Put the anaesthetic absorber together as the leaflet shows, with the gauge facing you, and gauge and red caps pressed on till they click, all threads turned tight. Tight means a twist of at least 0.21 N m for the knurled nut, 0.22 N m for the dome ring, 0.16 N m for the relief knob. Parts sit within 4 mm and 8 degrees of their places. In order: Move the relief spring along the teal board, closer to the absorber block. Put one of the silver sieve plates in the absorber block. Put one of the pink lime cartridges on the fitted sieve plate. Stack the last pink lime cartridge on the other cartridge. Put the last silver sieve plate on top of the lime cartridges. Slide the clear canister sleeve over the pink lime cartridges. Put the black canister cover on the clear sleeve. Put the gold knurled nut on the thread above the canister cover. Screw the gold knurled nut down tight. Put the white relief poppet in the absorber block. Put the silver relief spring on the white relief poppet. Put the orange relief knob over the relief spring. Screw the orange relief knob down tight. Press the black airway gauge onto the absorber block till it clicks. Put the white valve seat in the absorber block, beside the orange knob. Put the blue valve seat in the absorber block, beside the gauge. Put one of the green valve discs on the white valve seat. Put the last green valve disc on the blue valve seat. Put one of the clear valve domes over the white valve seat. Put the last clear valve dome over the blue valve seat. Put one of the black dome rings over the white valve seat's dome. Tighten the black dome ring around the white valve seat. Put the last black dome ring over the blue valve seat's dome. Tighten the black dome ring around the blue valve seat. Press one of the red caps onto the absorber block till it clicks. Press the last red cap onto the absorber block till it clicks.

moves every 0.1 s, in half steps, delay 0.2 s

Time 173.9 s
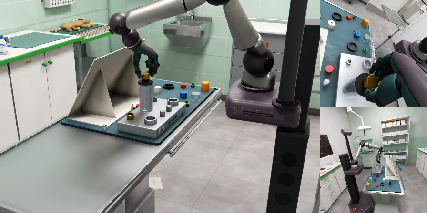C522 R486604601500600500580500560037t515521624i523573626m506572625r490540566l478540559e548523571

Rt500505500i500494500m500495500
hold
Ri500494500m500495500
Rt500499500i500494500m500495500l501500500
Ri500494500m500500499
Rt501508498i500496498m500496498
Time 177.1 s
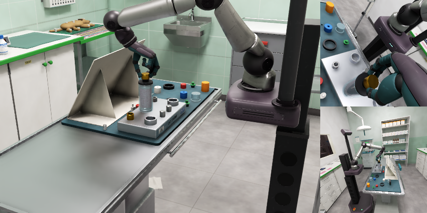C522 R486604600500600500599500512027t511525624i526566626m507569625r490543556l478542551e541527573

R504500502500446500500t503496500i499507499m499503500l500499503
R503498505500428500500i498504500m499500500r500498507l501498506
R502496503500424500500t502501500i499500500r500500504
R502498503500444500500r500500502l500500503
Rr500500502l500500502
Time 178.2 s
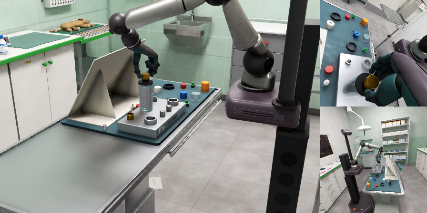C522 R486604601500600500582500558037t515521624i524572625m507572625r490541566l478539559e547523571

Ri500495500m500495500
Rt500503500i500495500m500495500
Rt500498500i500495500m500499500
Rt501505499i499497499m500497498
Rt502522494i498490497m499489496r500500498l501500498
Rt503531490i498487495m499485494r500500497
R503498501500506500500t503528490i498486495l501500497
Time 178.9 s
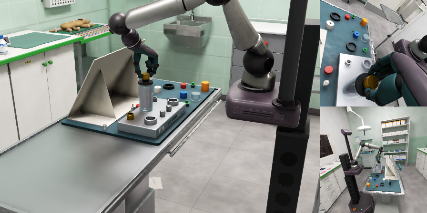C522 R486604601500600500582500557027t515525624i524565625m507567625r490541566l478540559e547523571

R504498499500514500500t502528490i498485495m500484494r500500497
R504498499500522500500r500500497l500500498
R504498499500528500500t503532488i498483495m499482493r500500497l500500498
R504498499500530500500t505536484i497482493m498480491r500500497l500500498
R503498498500530500500t506540482i497480493m498478490l500501498
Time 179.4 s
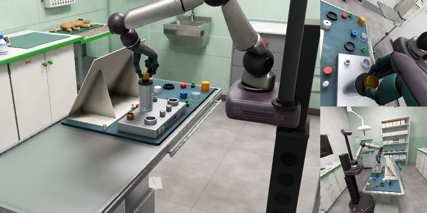C522 R486604601501600500587499549023t514527624i524564625m507566625r490541561l479540555e546524571

R505498497498530501500r500501497l500501498
R504498495498530501500t509539482i497482493l500501498
R504498495498532501500t510540481l500501498
R503498498500532500500r499501499
R503498498500532500500
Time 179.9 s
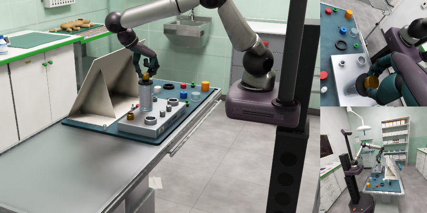C522 R486604601500600500596500529022t511528623i526562625m506566625r490541557l478541552e543526572

R503498498498530501500
R505498497498526501500t514539482i495482492m499477489r500501499
hold
hold
Rt516539481
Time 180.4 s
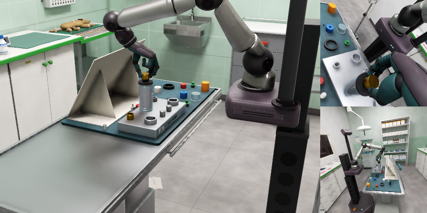C522 R486605601500600501599499511021t508528623i526562625m508566625r490542556l478541551e540528573

hold
Rt517540481
Rt514531489i496486495m497482493
Rt505511498i498495499m498494498
R502498499498500501500t499499500i500501500m500501500
Rt500497500i500503500m501503500
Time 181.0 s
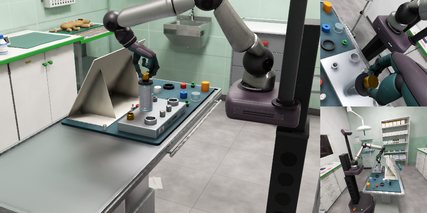C522 R487604601500600500600500510023t509527624i527563625m508567626r490543556l478541551e540528573

Rt500496500i500505500m501505500
Rt504490500i499511500m499510499r500500503l500499502
Rt505493501i498511500m498506500r500499504l501498505
Ri497507500m498502500r500498507l500499504
Rt503500500i498501500r500499504
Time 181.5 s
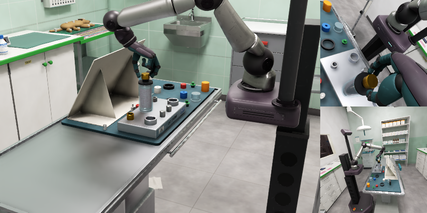C522 R486604600500600500600500510042t512518624i526574625m508576625r490542559l478540553e540528573

R504492502m499499500r500501503l500500502
R503478501t501501500r500500502
R504470502500492500500r500500502
R503472505500478500500l500500502
R501482509500466500500r500499501
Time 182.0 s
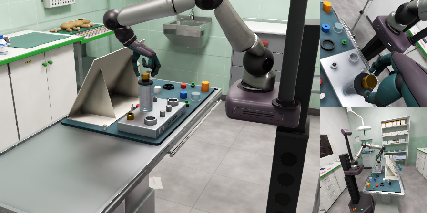C522 R486602600500600500599500511042t515519624i524575625m507575626r490541564l478540557e541527574

R497490514500458500500r500499501
R496496519500454500500r500499501l501500501
R495498522500452500500
R497500524500452500500l501499501
R495502525501452502500
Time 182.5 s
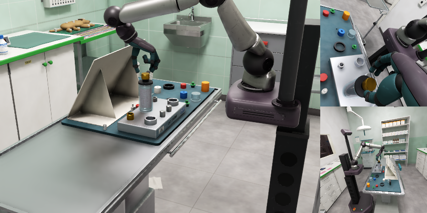C522 R485600604501600499591500542042t515519624i524575625m507575626r490540566l479540559e544525573

R495504525501452502500
R495506525501452502500
R493504526500452500500
R492506524500452500500
R492508524500452500500
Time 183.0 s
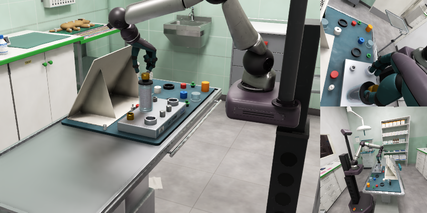C522 R484601609500600500571500571042t515519624i524575625m507575626r490540566l479539560e548522573

R493508522501452502500
R495508522501452502500
R494508523501452502500
R493510522500452500500
R492510520501452502500
